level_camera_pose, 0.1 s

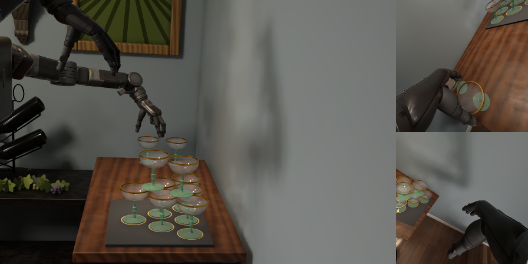R -234 139 1089, 0 100 0, 100 0 4, 96, tips 15 -12 123, 21 106 124, 4 106 125, -13 107 122, -28 104 102. L -172 507 2001, 0 100 0, -89 0 46, 96, tips 15 12 123, 24 -106 124, 6 -106 125, -10 -40 66, -21 -39 59. Camera 641, 2 24 97, 100 -6 0
R441535522500600500600500504096t500500500i500500500m500500500r500500500l500500500 L457627750500600500411500546096t500500500i500500500m500500500r500500500l500500500

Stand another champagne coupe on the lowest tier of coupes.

R442535522500600500600500504096 L457629750t500500501l500500499
